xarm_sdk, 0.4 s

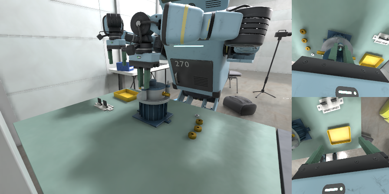R 429 -296 222, 0 0 -100, 0 -100 0, 110. L 537 -1 167, 0 -1 -100, 0 -100 1, 19. Base. Camera 915 335 311, -71 -61 -36, -65 76 -1
right.set_servo_cartesian([428.6, -296.0, 222.0, -180.0, 0.0, 0.0])
right.set_gripper_position(850)
left.set_servo_cartesian([537.4, -0.7, 166.6, 179.5, -0.2, -0.2])
left.set_gripper_position(147)
base.move(0.0, 0.0, 0.0)

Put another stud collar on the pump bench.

left.set_servo_cartesian([536.2, 1.7, 194.2, 179.5, -0.2, -0.2])
left.set_gripper_position(101)
base.move(0.0, -0.1, 0.0)
